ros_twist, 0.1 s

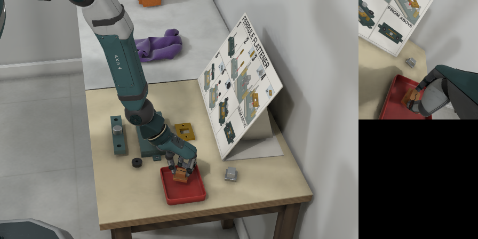R 607 -158 52, 0 0 -100, 95 -30 0, 13, tips 16 26 124, 15 63 126, 7 45 62. Base. Camera 470 -1228 1129, 9 77 -64, 99 -10 2

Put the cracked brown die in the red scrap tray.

twist: {linear: {x: 0.003, y: 0.004, z: -0.066}, angular: {x: 0.00, y: 0.00, z: 0.00}}
gripper: {position: 0.000}
thumb: {thumb_x: 0.000, thumb_y: 0.000, thumb_z: 0.000}
index: {index_x: 0.000, index_y: 0.000, index_z: 0.000}
middle: {middle_x: 0.000, middle_y: 0.000, middle_z: 0.000}
cmd_vel: {linear: {x: 0.000, y: 0.000}, angular: {z: 0.00}}
